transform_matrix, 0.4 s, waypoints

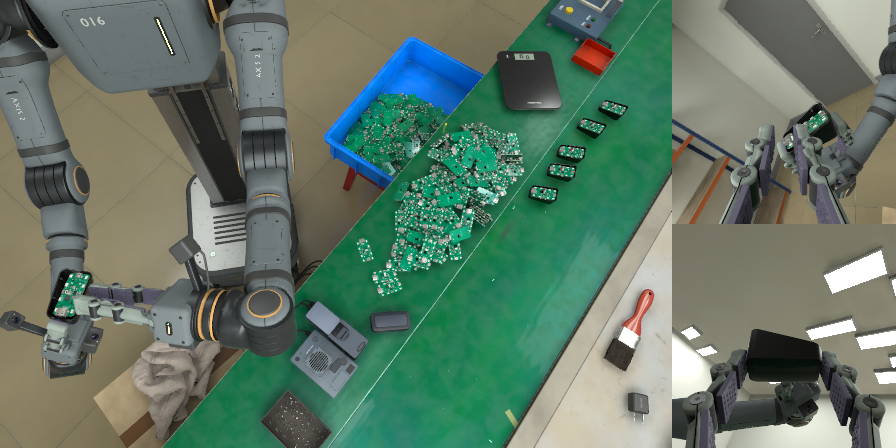R 563 -101 495, -16 47 87, 93 -24 29, 66. L 583 -36 555, -30 -95 -10, -65 28 -71, 18. Camera 763 239 1135, -37 7 -93, 17 99 1
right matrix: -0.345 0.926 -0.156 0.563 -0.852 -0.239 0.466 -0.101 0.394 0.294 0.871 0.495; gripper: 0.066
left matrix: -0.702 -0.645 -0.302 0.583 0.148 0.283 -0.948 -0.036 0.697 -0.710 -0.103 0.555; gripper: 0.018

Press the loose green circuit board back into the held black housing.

right matrix: -0.360 0.919 -0.160 0.550 -0.876 -0.275 0.396 -0.078 0.320 0.283 0.904 0.487; gripper: 0.056
left matrix: -0.082 -0.945 -0.316 0.571 0.099 0.308 -0.946 -0.015 0.992 -0.108 0.069 0.531
